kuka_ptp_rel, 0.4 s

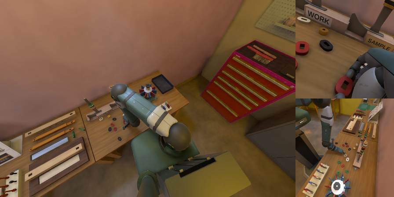R joints -32 81 114 -57 31, 402 248 -3, -4 34 -94, 99 13 0, 20, tips 17 21 106, 17 70 108, 6 43 69. Torso joints 780. Base. Camera 5 150 978, 51 -18 -84, -33 -94 0

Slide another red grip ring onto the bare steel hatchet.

PTP_REL {A1 0.51, A2 9.20, A3 -2.47, A4 -19.57, A5 24.93}
GRIP(17.6)
